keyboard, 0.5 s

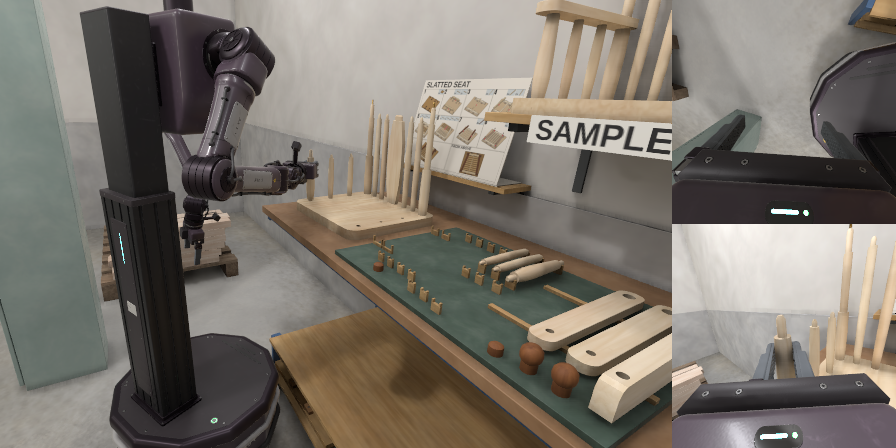R -81 229 1323, 29 -5 95, 96 0 -29, 23. L -535 588 1331, -19 97 13, 58 22 -79, 110. Base. Camera 1162, 1 32 95, 100 -3 0

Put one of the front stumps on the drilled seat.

R> f9 x23
